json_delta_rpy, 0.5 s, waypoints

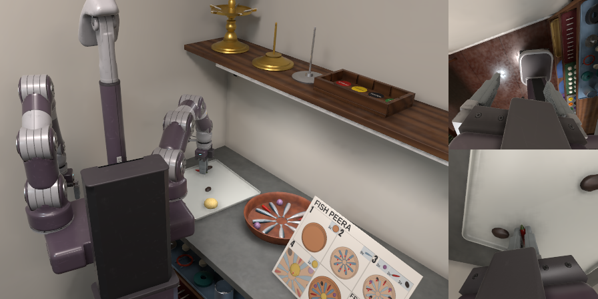R 459 -502 17, -1 1 -100, -69 72 1, 11. L 293 128 136, -1 0 -100, -26 -97 0, 94. Base. Camera -1173 246 1118, 78 -40 -48, -45 -89 3

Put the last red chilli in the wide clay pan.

{"right": {"position": {"x": -9.4, "y": -0.9, "z": 30.8}, "rotation": {"roll": -0.1, "pitch": -0.5, "yaw": -1.3}, "grip": 0.10}, "left": {"position": {"x": 0.0, "y": -0.1, "z": 0.0}}, "base": {"forward": 0.0, "left": -0.1, "turn_left": 0.0}}
